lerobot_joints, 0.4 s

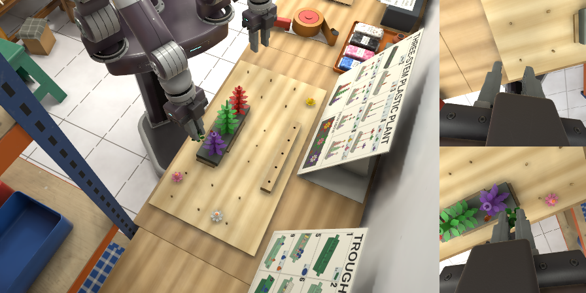R joints -14 17 12 99 4 36 -11, 491 -70 150, 25 10 -96, 39 -92 0, 12. L joints 15 -15 14 143 2 30 -6, 269 242 133, 14 2 -99, 19 -98 0, 32. Torso joints 649. Camera 937 -209 873, -46 21 -87, 43 90 -1
{"right_j1.pos": -14.4, "right_j2.pos": 16.7, "right_j3.pos": 12.4, "right_j4.pos": 99.4, "right_j5.pos": 3.5, "right_j6.pos": 35.9, "right_j7.pos": -10.9, "right_grip.pos": 13, "left_j1.pos": 15.2, "left_j2.pos": -15.4, "left_j3.pos": 13.7, "left_j4.pos": 143.3, "left_j5.pos": 1.7, "left_j6.pos": 30.3, "left_j7.pos": -5.9, "left_grip.pos": 34, "t1.pos": 649.2}

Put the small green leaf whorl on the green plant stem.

{"right_j1.pos": -23.7, "right_j2.pos": 14.1, "right_j3.pos": 7.7, "right_j4.pos": 95.3, "right_j5.pos": 3.4, "right_j6.pos": 47.8, "right_j7.pos": -11.0, "right_grip.pos": 0, "left_j1.pos": 15.3, "left_j2.pos": -15.4, "left_j3.pos": 13.7, "left_j4.pos": 143.3, "left_j5.pos": 1.8, "left_j6.pos": 30.3, "left_j7.pos": -6.0, "left_grip.pos": 34, "t1.pos": 649.2}
